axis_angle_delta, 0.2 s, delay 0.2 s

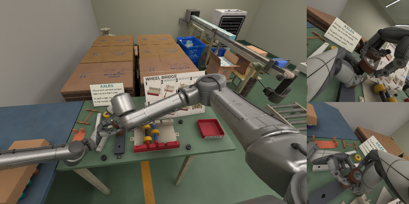R 567 110 133, 0 0 -100, 86 52 0, 32, tips 13 16 134, 16 82 135, 6 47 80, -11 43 71. L 566 112 81, 19 -94 -29, -98 -19 0, 12, tips 16 -36 134, 26 -63 135, 7 -65 135, -11 -47 60. Base. Camera 138 -13 665, 71 -13 -69, -18 -98 0

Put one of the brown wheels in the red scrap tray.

right position: 0.0 0.0 0.4; gripper: 1.4; thumb: 0.1 1.8 -0.2; index: 0.2 -1.8 -0.3; middle: 0.0 0.0 -0.4; ring: 0.0 0.0 -0.3
left position: 0.0 0.0 0.0; gripper: 0.1; thumb: -0.4 -1.7 -0.6; index: -0.2 0.7 -0.2; middle: -0.1 0.7 -0.3; ring: 0.0 0.0 0.0
base: 0.0 0.0 0.0
